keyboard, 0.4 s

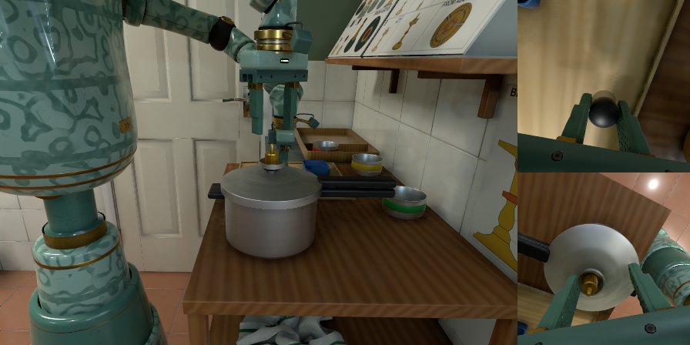R 27 110 561, 0 100 -2, -80 -1 -60, 59. L 72 301 878, -1 100 0, 0 0 -100, 30. Base. Camera 1207, 0 33 94, 100 -1 0

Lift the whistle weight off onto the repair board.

R> d7 f11 w52 L> a1 f19 w2 x30
